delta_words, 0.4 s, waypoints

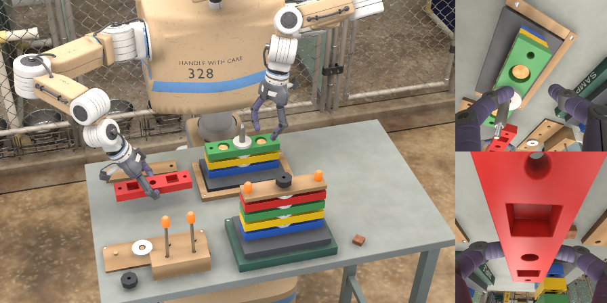R -200 1245 1355, 48 87 13, -26 0 96, 43, tips 0 -31 131, 0 28 131. L 91 1154 1474, -16 97 -16, 69 0 -72, 40, tips 0 29 146, 0 -28 146. Base. Camera 2168, -1 64 77, 100 1 0

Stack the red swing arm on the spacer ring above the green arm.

R right 32 up 87 away 16 tipaway 0 close 15t500519491i500473487 L right 69 down 29 near 79 tipnear 4 ccw 4 tipleft 5 open 1t500500499i500500500 B500500500
